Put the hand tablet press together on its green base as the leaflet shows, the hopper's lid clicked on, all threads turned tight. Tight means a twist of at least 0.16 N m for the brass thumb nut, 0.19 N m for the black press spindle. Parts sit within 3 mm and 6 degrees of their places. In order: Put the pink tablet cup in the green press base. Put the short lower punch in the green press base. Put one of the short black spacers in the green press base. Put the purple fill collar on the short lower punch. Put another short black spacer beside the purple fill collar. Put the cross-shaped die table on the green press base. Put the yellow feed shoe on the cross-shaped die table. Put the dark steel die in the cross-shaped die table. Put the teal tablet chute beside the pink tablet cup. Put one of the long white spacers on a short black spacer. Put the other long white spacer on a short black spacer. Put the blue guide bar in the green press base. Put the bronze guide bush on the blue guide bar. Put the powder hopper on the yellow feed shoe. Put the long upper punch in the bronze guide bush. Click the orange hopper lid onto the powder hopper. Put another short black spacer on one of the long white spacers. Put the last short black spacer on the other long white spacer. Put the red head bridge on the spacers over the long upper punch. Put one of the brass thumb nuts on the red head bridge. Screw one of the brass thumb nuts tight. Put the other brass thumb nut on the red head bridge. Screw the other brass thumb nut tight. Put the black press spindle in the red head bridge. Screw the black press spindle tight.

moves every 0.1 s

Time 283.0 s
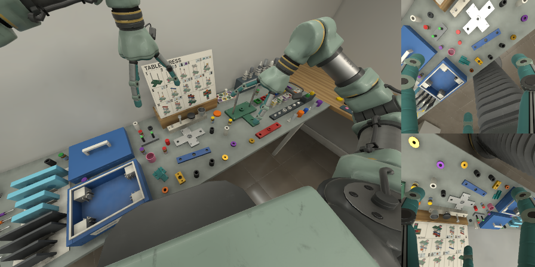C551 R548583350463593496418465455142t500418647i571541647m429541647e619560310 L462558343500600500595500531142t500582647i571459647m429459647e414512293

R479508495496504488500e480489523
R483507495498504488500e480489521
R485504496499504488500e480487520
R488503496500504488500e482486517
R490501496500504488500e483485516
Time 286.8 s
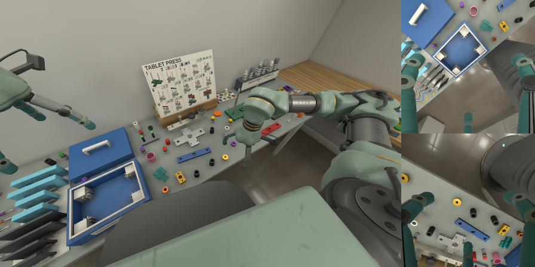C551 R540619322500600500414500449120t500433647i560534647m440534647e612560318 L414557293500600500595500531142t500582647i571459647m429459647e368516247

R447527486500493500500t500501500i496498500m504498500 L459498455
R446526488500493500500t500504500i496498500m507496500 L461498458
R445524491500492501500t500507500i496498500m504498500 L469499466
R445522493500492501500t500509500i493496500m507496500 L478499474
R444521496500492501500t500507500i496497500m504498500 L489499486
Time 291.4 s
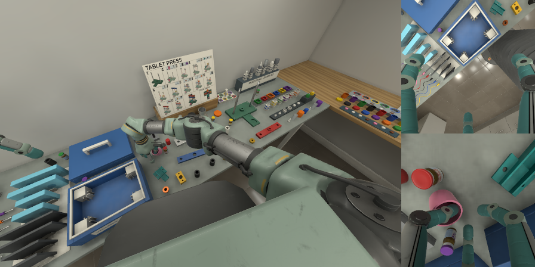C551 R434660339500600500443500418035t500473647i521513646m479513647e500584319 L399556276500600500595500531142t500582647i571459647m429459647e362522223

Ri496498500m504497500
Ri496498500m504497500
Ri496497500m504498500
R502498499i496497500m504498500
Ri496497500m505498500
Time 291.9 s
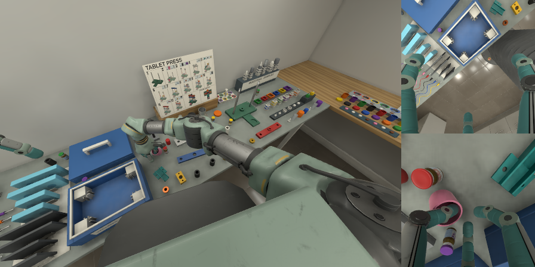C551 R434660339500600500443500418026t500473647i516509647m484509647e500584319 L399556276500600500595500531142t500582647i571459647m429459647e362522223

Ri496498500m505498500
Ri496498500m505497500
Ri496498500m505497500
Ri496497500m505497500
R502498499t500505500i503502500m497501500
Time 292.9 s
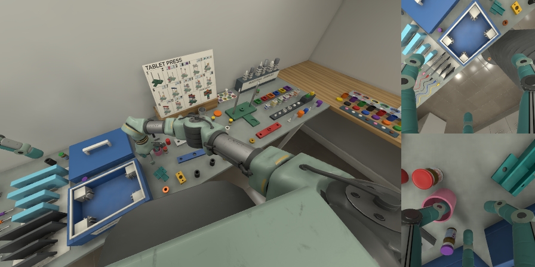C551 R434660339500600500443500418061t500461647i533519647m467519647e500584319 L399556276500600500595500531142t500582647i571459647m429459647e362522223

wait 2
R502498499
R502492499
R502484499
R501477499
R502474499
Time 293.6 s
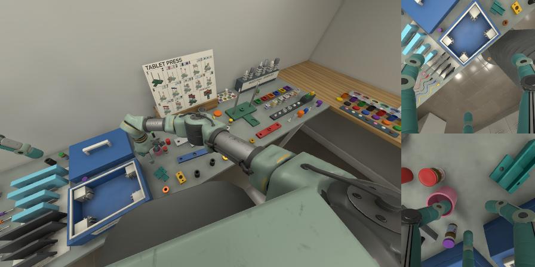C551 R434655339500600500443500418063t500460647i534520647m466520647e501581321 L399556276500600500595500531142t500582647i571459647m429459647e362522223

R502475499
R502477500
R501484499
hold
hold
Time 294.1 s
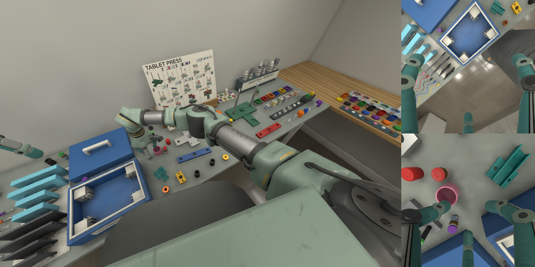C551 R434647339500600500443500418063t500460647i534520647m466520647e503577323 L399556276500600500595500531142t500582647i571459647m429459647e362522223

hold
R502496500500505500500
R503493501500511500500
R504490502500517500500
R504490503500520500500
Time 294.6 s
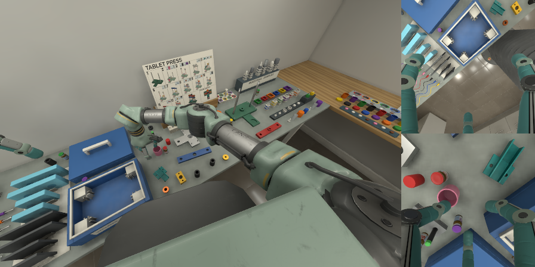C551 R435645339500600500432500427063t500460647i534520647m466520647e503576324 L399556276500600500595500531142t500582647i571459647m429459647e362522223

R505491504500522500500
R505492505500522500500
R505494505500522500500
R505495504500521500500
R505496505500521500500
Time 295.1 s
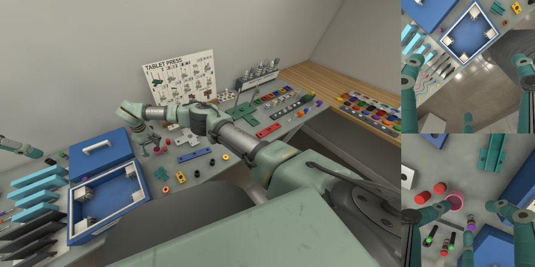C551 R436643342500600500410500456063t500460647i534520647m466520647e504576325 L399556276500600500595500531142t500582647i571459647m429459647e362522223

R505496505500522500500t500501500i499500500m501500500
R505497505500522500500
R506498505500522500500i499499500m501499500e500499500
R506499506500521500500t500501500e500498500
R506499506501522500500t500502500i499499500m501499500
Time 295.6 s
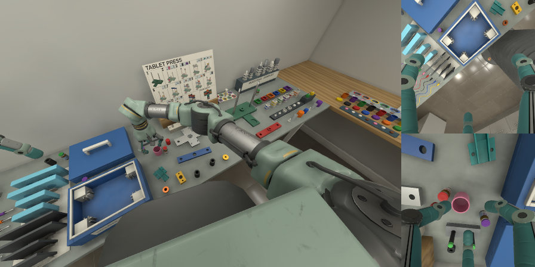C551 R438642345500600500401500490061t500461647i533519647m466519647e506576326 L399556276500600500595500531142t500582647i571459647m429459647e362522223

R505501505500522500500
R505502504500522500500
R505503505500521500500
R505504504500521500500
R505505504500521500500
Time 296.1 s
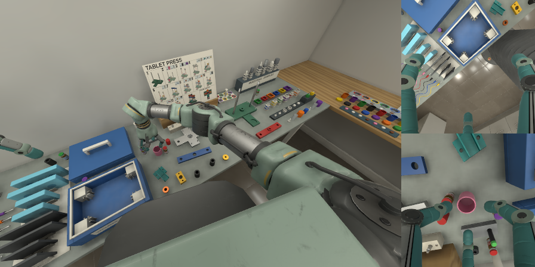C551 R440644348500600499403500525059t500463647i533519647m467519647e506577325 L399556276500600500595500531142t500582647i571459647m429459647e362522223

R504506503501521500500
R503506502501519500500
R502507500500516500500
hold
R502501499500504501500
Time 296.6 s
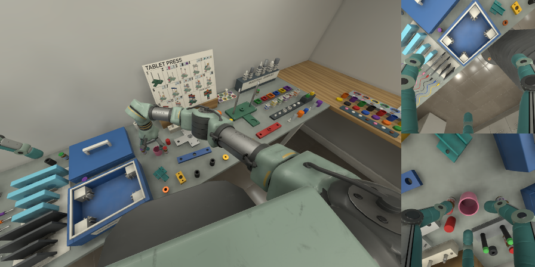C551 R440647349500600500412501548059t500463647i533519647m467519647e506580324 L399556276500600500595500531142t500582647i571459647m429459647e362522223

hold
hold
hold
R501505499
R501513499
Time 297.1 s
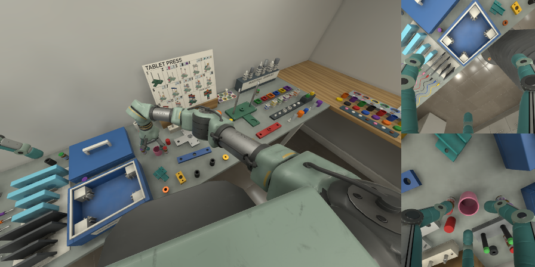C551 R440649349500600500413500549059t500463647i533519647m467519647e506581324 L399556276500600500595500531142t500582647i571459647m429459647e362522223

R501522498
R501525499t500505500i496498500m504498500
R501523499t500506500i495497500m505497500
R502517499t500506500m505497500
R503509499t500506500i495497500m505497500
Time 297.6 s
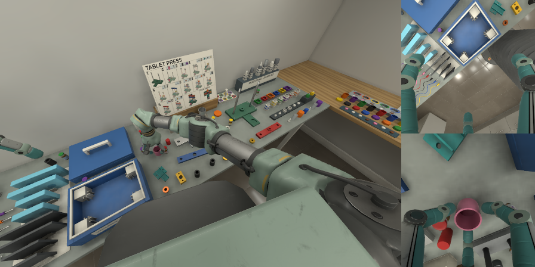C551 R440659349500600500413500549048t500469647i528516647m472516647e503586320 L399556276500600500595500531142t500582647i571459647m429459647e362522223

Rt500506500i495497500m505497500
Rt500506500i495497500m505497500
Rt500501500i495497500m501500500
Rt500503499i497498499m504498499
Rt500507497i493496497m508495497
Rt500510496i490495495m512493495
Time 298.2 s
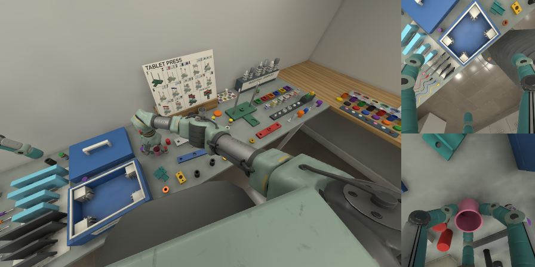C551 R440660349500600500413500549040t500473647i524514647m475515647e503586320 L399556276500600500595500531142t500582647i571459647m429459647e362522223

R501497499t500507497i492496496m509494496
R501489499i493496497
R502478499
R504463499t500507498
R507451500
